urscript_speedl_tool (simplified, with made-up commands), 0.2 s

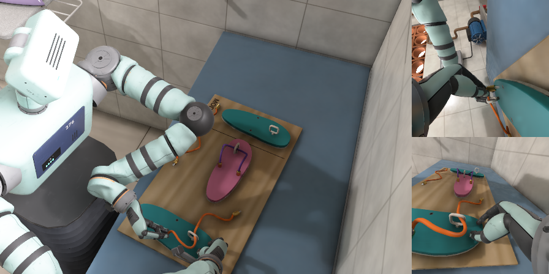R 28 1035 466, -33 84 43, 79 0 62, 10, tips 13 23 105, 13 55 106, 5 37 62. L -80 1007 492, 83 55 2, -15 20 97, 0, tips 14 -33 106, 13 -47 106, 5 -37 58. Base. Camera 1874, 2 78 63, 100 -3 0

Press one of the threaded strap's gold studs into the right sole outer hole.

right: speedl(in_tool([0.000, 0.000, 0.000, 0.00, 0.00, 0.00]), a=5)
right: rq_move(210)
right: set_thumb([0.000, 0.000, 0.000])
right: set_index([0.000, 0.000, 0.000])
right: set_middle([0.000, 0.000, 0.000])
left: speedl(in_tool([0.016, 0.009, 0.009, 0.00, 0.00, 0.00]), a=5)
left: rq_move(255)
left: set_thumb([0.000, 0.000, 0.000])
left: set_index([0.000, 0.000, 0.000])
left: set_middle([0.000, 0.000, 0.000])
set_base([0.000, 0.000, 0.00])
